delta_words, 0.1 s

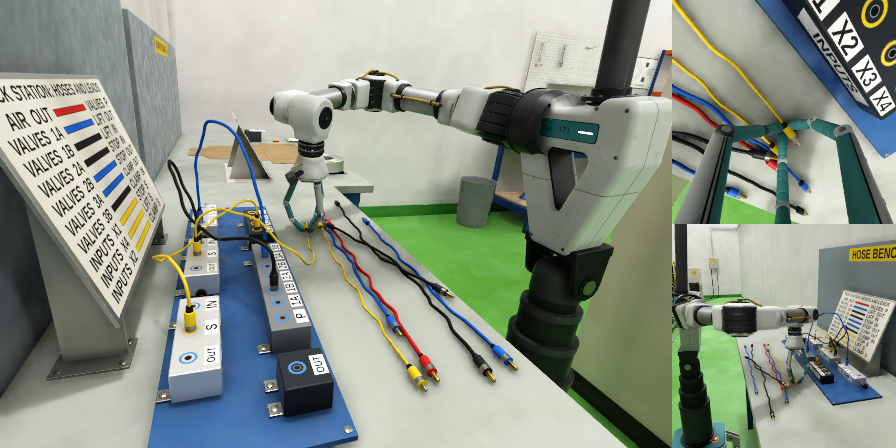R -50 343 887, -1 98 20, -53 -17 83, 7, tips 0 -8 197, 13 8 198, -7 1 197. Base. Camera 354, 2 35 94, 100 -6 0

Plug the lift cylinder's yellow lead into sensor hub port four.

R up 2 tipaway 13 tipleft 1 close 7t500510496i481485492m514501496 B500500500
